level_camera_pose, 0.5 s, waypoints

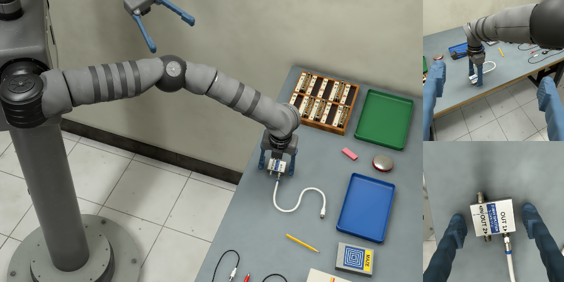R 230 1421 1194, 4 99 16, 97 0 -25, 77. L -89 1057 1368, 65 34 -68, -76 22 -62, 124. Camera 2241, 2 74 67, 100 -2 0
R558855549504599516597500475077 L478764592565534432424522438124

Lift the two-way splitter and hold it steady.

R558855549504599516597500475070
